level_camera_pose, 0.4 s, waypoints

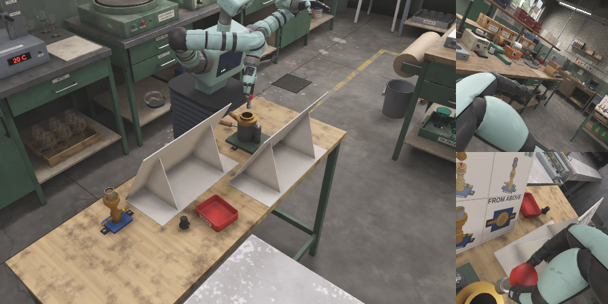R 80 771 1334, 0 100 0, -37 0 -93, 15, tips 13 20 104, 12 56 105, 5 38 53. L 423 609 1833, 38 20 -90, -92 6 -38, 81, tips 13 10 103, 18 -89 104, 3 -89 105. Base. Camera 1000, 0 62 79, 100 0 0
R520693584500600500463500407015t500500500i500500500m500500500 L606652708538520410408506462081t500500500i500500500m500500500 B500500500

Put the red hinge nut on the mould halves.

R525692582501600501473501404000t502518495i503484495 B500501500
